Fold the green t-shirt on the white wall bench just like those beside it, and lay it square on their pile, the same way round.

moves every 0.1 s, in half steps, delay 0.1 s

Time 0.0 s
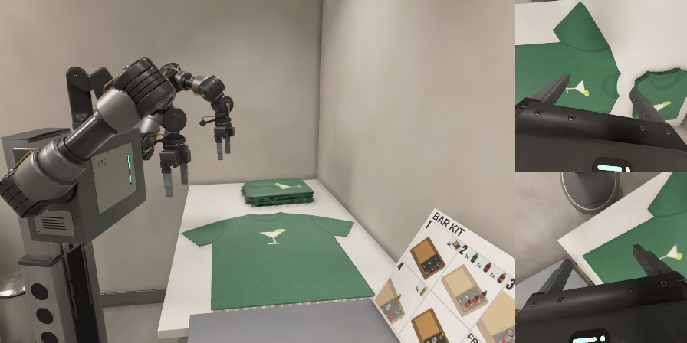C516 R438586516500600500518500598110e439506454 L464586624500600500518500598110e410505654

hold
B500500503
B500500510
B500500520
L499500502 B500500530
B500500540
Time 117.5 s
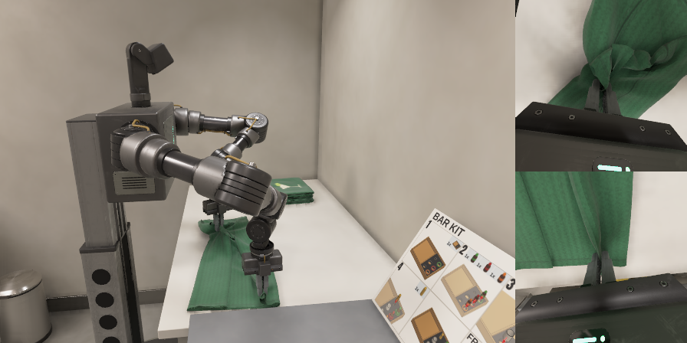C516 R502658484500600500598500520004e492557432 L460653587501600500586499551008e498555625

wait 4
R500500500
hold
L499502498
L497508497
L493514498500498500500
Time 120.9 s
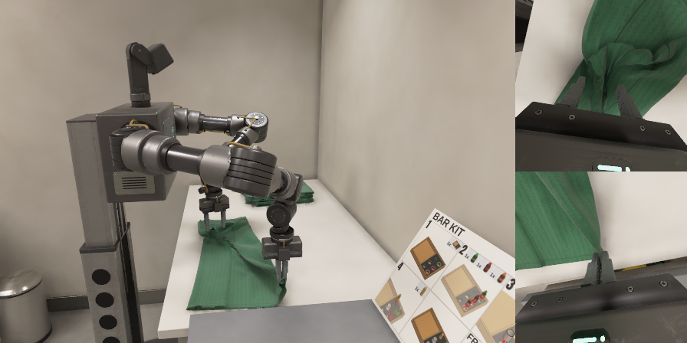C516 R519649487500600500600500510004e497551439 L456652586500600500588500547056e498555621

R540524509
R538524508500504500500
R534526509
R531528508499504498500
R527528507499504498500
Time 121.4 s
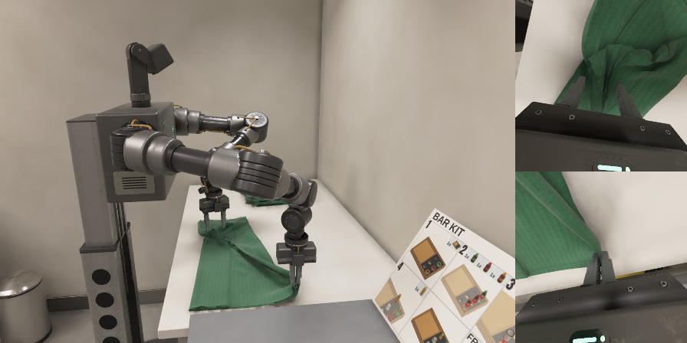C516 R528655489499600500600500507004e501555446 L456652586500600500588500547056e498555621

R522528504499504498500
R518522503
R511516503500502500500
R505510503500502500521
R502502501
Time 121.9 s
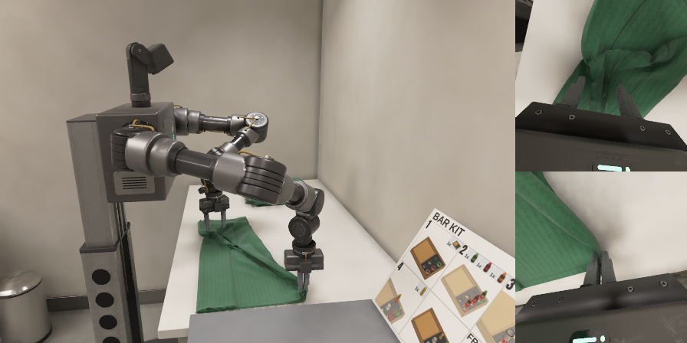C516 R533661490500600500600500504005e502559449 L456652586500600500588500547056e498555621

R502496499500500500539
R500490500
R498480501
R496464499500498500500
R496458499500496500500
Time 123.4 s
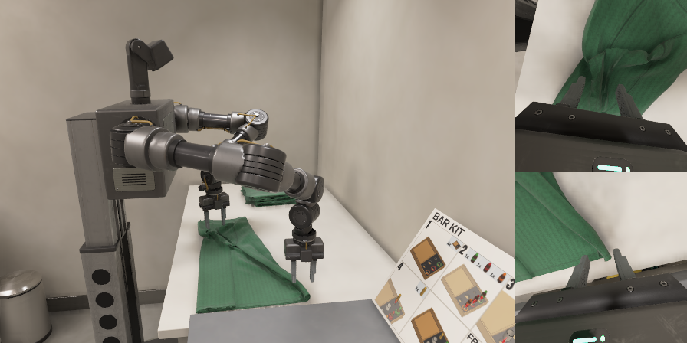C516 R533650490500600500600500506044e502550448 L457648586500600500588500547056e498551621

R500442500e499444496 L500442500e500442500
R500450500e499450498 L498450501e500450500
R500454500e500454500 L498454501e500454500
R500454500e499452498 L500452500e500452500
R500456500e500454500 L500456500e501456502
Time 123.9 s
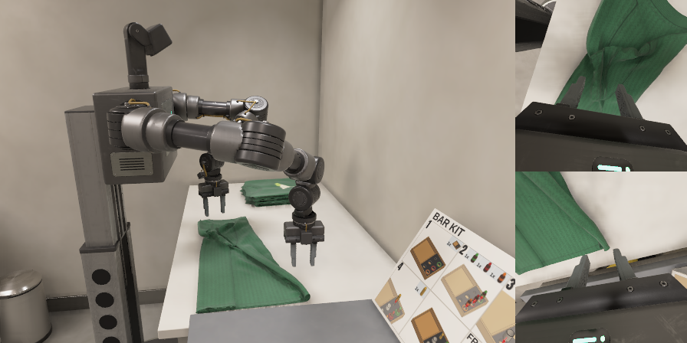C516 R533635490500600500600500506044e502534447 L456633586500600500588500547056e498535621

R500454500e499454498 L500454500e498456501
R500454500e499454498 L500454500e500454500
R500460500e499458498 L500460500e500458500
R500464500e500462500 L498464501e501464502
R500472500e501466502 L500472500e499472502
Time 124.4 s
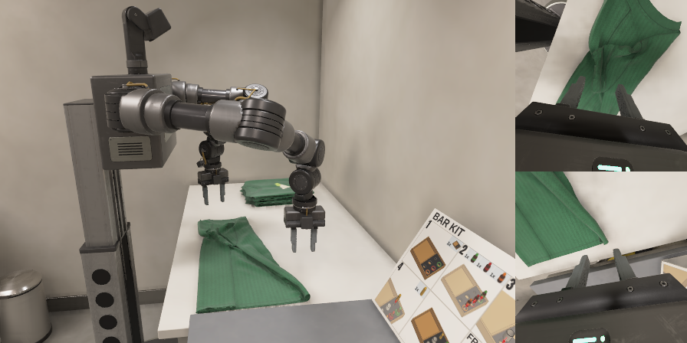C516 R532624490500600500600500506044e502523447 L457622586500600500588500547056e498524621

R500484500 L500484500
hold
hold
hold
hold
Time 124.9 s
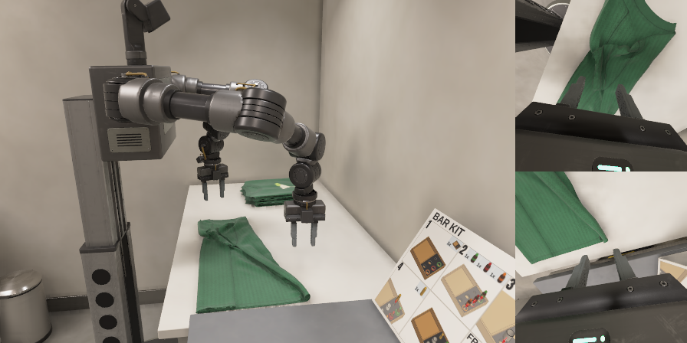C516 R533621490500600500600500506044e502521448 L457619586500600500588500547056e498523621

R498498501
R496498501
R494500500 L497502505
R487500498 L496504509500502500500
R476500495499500498500 L494506514500504500500
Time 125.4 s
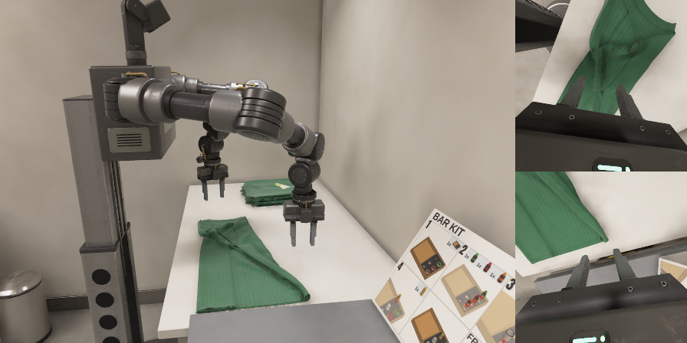C516 R531621490500600500600500506044e502521447 L456620587500600500588500547056e498523622

R465500494 L491506519500504500500
R454504491501498498500 L489510526499506498500
R445506489 L486514531499508498496
R438510487 L483518536501510498500
R432512487500498500500 L483520540501510498500
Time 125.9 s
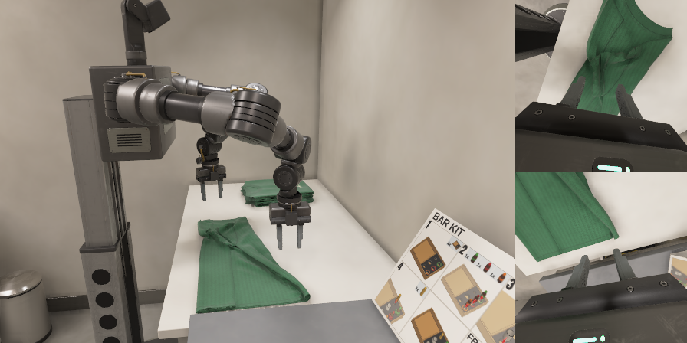C516 R521622488501600501600498507044e498522441 L454622593501600500591499542056e497527626

R430516487 L483522540501510498500
R430518487499498498500 L484524538501510498497
R432520487 L482526537500510500500
R432522487e483512478 L482526537499510498500
R434524488500498500500e484514480 L483528536501510498500
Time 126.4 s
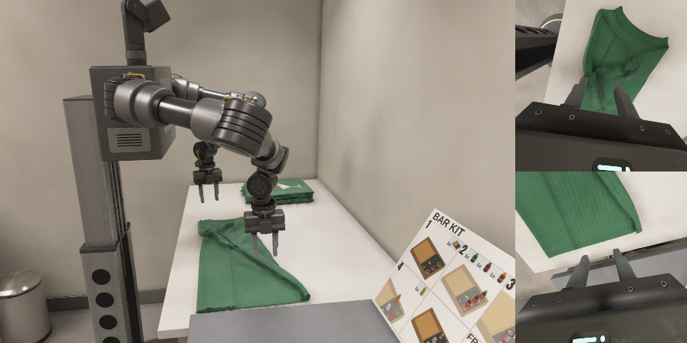C516 R501628484503600500600497508044e492526432 L449629604503600500594497533049e493538637

R436524489501498498500 L483528534501510498496
R436526489501498498500 L482528532499510498500
R438528489 L482528530499510498500
R438530489500498500500 L484530530501510498500
R441530490499498498500 L483532528501510498500e459546558
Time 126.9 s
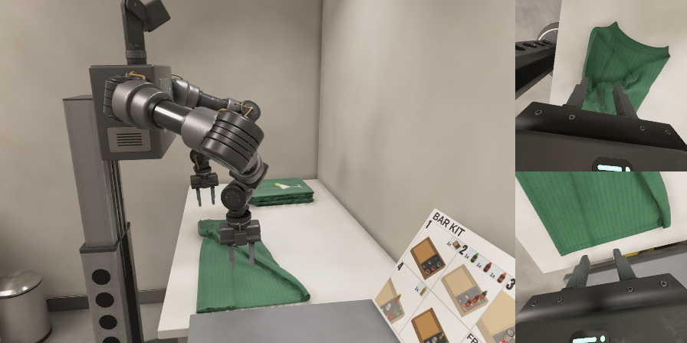C516 R485635481504600501599496510044e487533427 L444637612505600501597495524045e486547650

R443530490 L483532526499510498500e445546570
R443530490499498498500 L483532526499508498496e440544574
R443532492 L482534524499506498500e432542574
R446536493501500498500 L481536522499506498500e423540572
R445542491501500498500 L483538522501506498500e421538573
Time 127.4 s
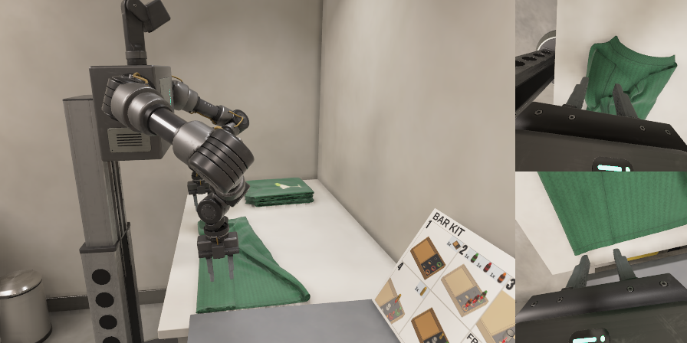C516 R470643478506600501599494511044e481543424 L440646619506600501598494517041e470559668

R449544490501500498500 L485536521501506498500e423528564
R457544494501500498500 L484534517499506498500e431518556
R465540494501500498500 L487530514499506498500
R472534496 L491524511499504498500
R478526496501500498494 L492518509499502498497
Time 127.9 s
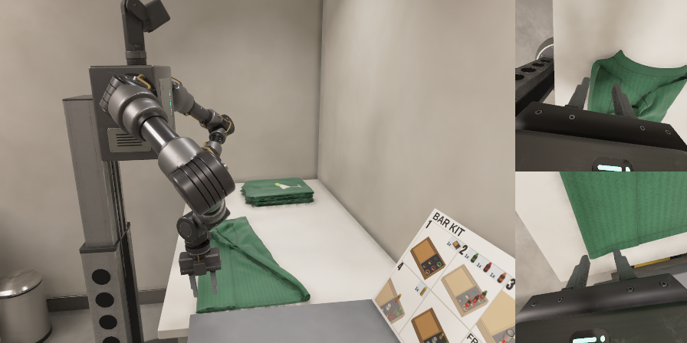C516 R460654476508600501599492511044e472552420 L436654623508600501599492512041e455564680

R485518498 L493514504499502498500
R489510499 L497508503
R496504499500500500500
hold
hold
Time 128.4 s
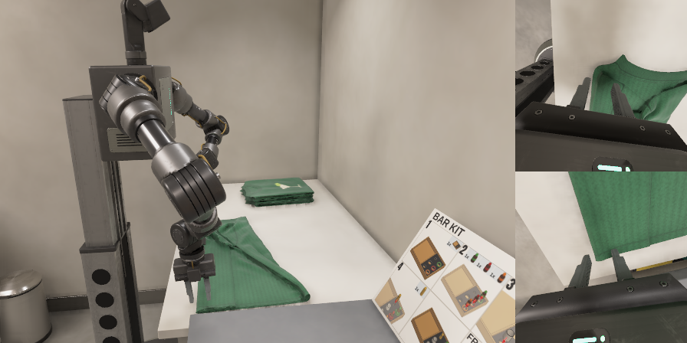C516 R457656476509600501599491511038e469554419 L435656624509600501599491511038e450565683

hold
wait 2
R500504500 L500504500
R500508500 L499508498
R501512502 L499512498
R501514502 L499514498
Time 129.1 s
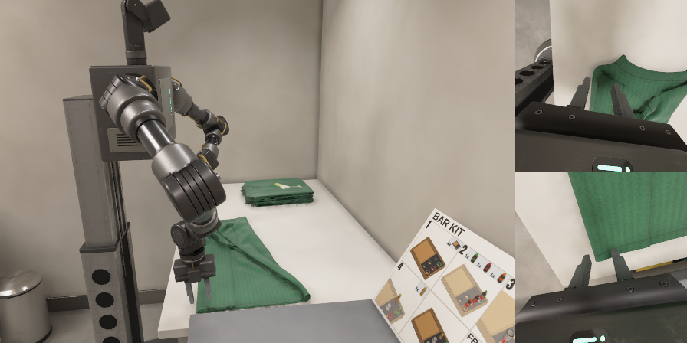C516 R457657476509600501599491511038e469554420 L435657624509600501599491511038e450565683

R500516500 L498514499
R498518501 L499516498
R500518500 L499516498
R501516502500500500503 L499516496
R500512500 L499512498
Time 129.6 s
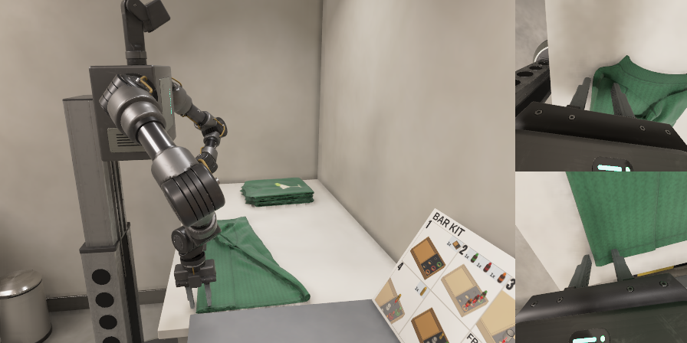C516 R458662476509600501599491511038e468557421 L435662623509600501599491511038e447567683

R500510500 L499508498
hold
hold
hold
R500502500500500500495 L500500500500500500496
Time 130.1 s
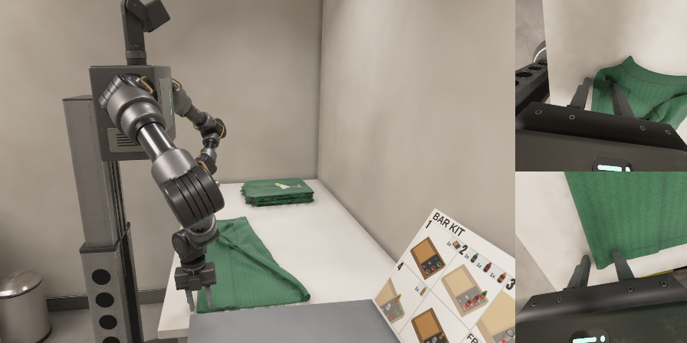C516 R458664476509600501599491511041e468558421 L435663623509600501599491511038e447568683

hold
hold
hold
R499502498500500500496 L500500500500500500496
hold
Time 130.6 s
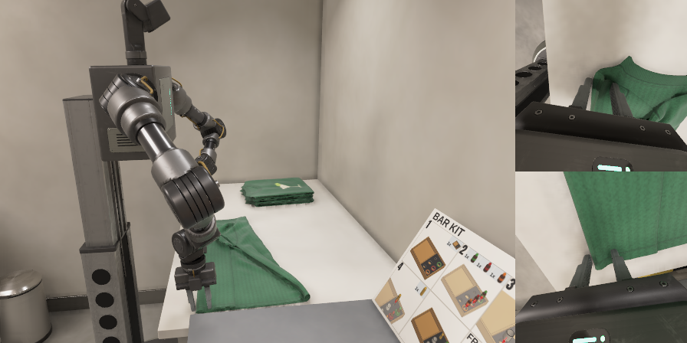C516 R458664476509600501599491511032e468558421 L435663623509600501599491511030e447568683

R499502498501500502495 L500500500500500500495
hold
R500502500
R500502500500500500500
R500502500500500500496 L500500500500500500496
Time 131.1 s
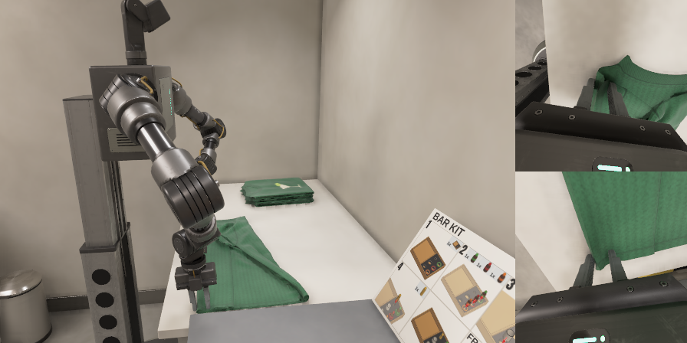C516 R458663476509600501599491511027e468558421 L435663623509600501599491511026e447568683

hold
R498502499
hold
R498502499500500500496 L500502500500500500496
hold
hold
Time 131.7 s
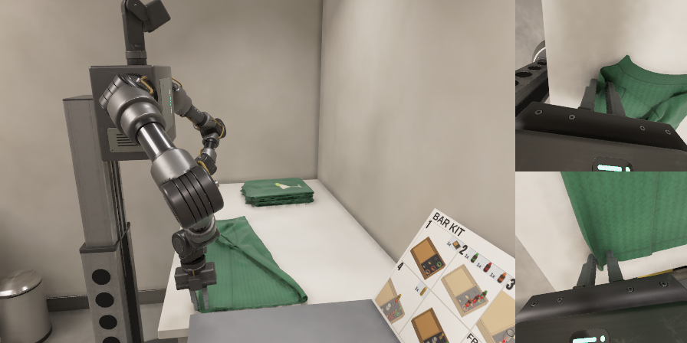C516 R458663476509600501599490511019e468558421 L435663623509600501599491511018e446568683

hold
R500502500501500502496 L500500500500500500495
hold
hold
hold
R500502500500500500492 L500502500500500500493
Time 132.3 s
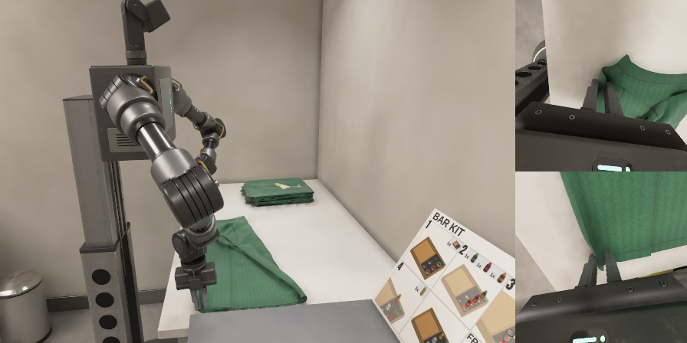C516 R458663476509600501599491511016e468558421 L435663623509600501599491511013e446568683

R500502500500500500492 L500502500501500502493
R498504499
hold
hold
hold
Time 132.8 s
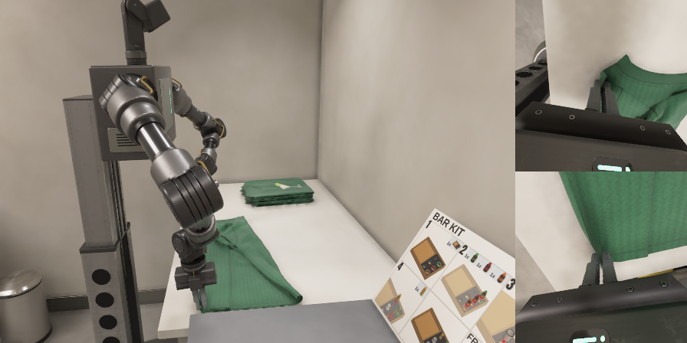C516 R458663476509600502599491511007e467558421 L435663623508600501599491511005e447568683

hold
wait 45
R499500498 L502498501
R502498499 L503496503
R504494499 L506492505
R504490501 L509490508
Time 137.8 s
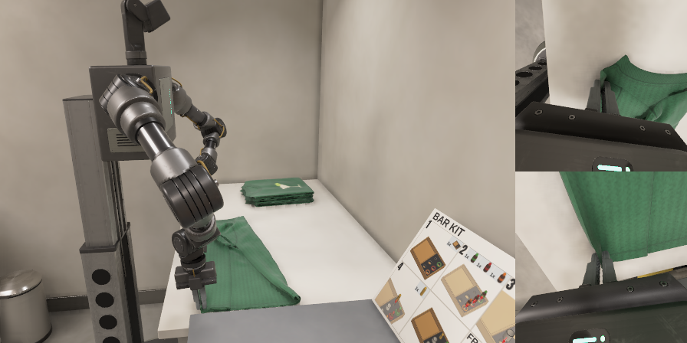C516 R458662476509600502599491511006e468557420 L436662624508600501599492511005e447567684

R506486500498500501495 L512484511
R509482502e516488506 L514480513
R513474502e518482503 L518476513
R515470502e516478499 L521474515
R519464501e519474501 L525468516
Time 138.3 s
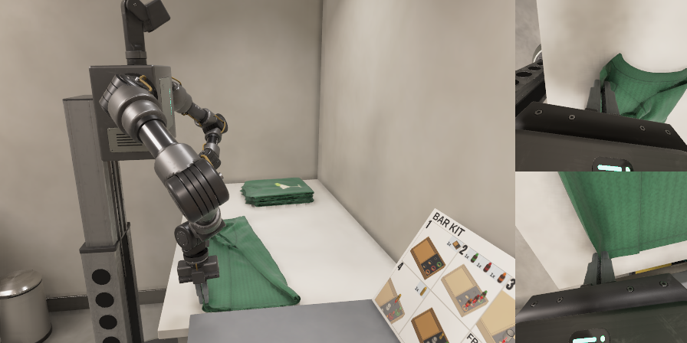C516 R460658476509600501599491511004e470554421 L439657627508600501599492511005e448563686

R523460502501500502500 L530460518
R530454502 L539452518501500502500
R537448504499500502500 L545448518e539446505
R540442503499500504500 L549444519501500504500
R545440504 L549442519
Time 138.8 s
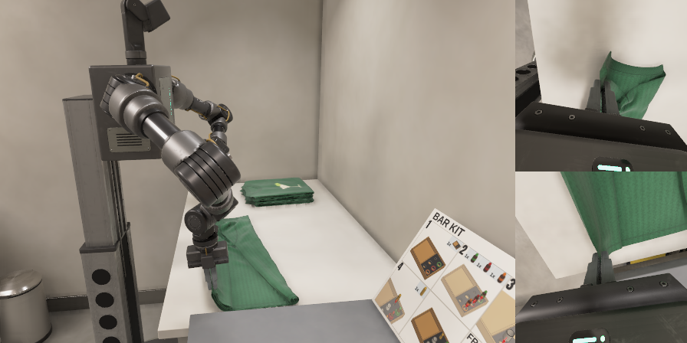C516 R469644477507600501599493511004e478544422 L450644631507600501599493511005e456549688

R545440504499500502500 L550440515499500504500
R543440504497500503500 L546440509
R543440504 L548440507501500502500
R543440504499500502500e526442509 L545440506501500502500
R543440504 L547440505501500504500
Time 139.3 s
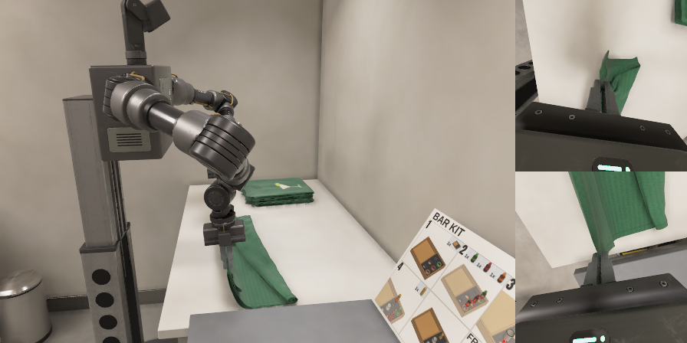C516 R480629478505600501599495511004e485530424 L462629634505600500599495511005e462534690

R543440504499500502500 L545440506
R540440503499500504500 L543440504501500502500
R541440505 L543440504501500502500e512442499
R541440505 L543440504e510442499
R543440504499500502500 L543440506501500502500e506444500
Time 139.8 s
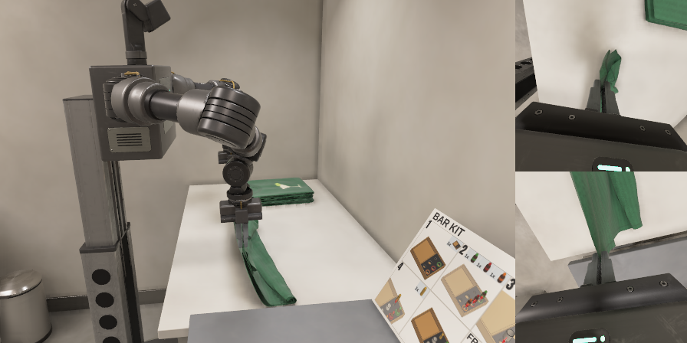C516 R490614480503600501599497511004e487519425 L473614635503600500599497511005e464522690

R542438502e506470505 L543440506501500504500e503442497
R540438503e504454505 L543440504e507432494
R540438503501500502500e505446509 L542438502499500502500e502434491
R540438503e504438513 L540438503
R539438505e502438514 L539438505
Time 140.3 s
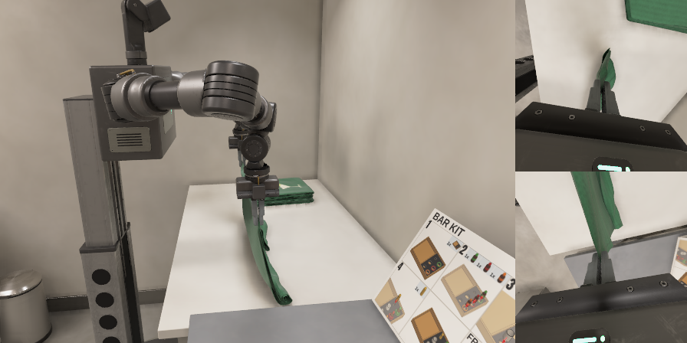C516 R502597481501600501599499511004e488504426 L485597636501600500599499511005e465504689

R539438505499500498500e500444515 L539438505502500499500e500440487
R539438505e497448511 L539438505501500498500e498438486
R538438503499500496500e496442514 L541436505501500496500
R540438503501500496500e494444514 L541436505501500496500e493452492
R538436503501500496500 L541436505501500496500e493440483
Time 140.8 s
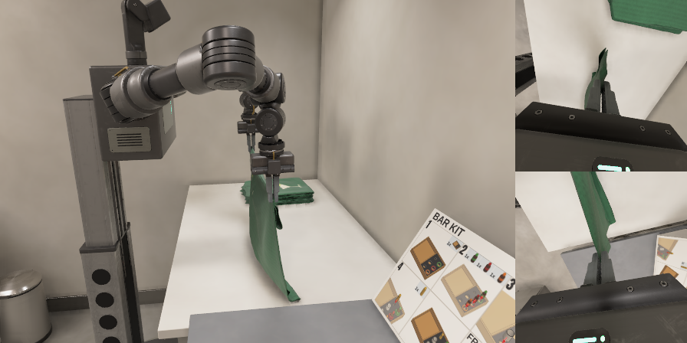C516 R512581482503600501599497511004e487490430 L495581638503600500599497511005e464490686

R538434503501500496500 L541436505501500496500e493444483
R538436503499500496500e492454515 L538436503501500496500e492456486
R538436503499500496500e492444521 L538436503501500496500e492464488
R538436503498500494500e491450519 L539436505501500496500e494462485
R539434505500500494500e492460517 L537436506501500496500e492450479
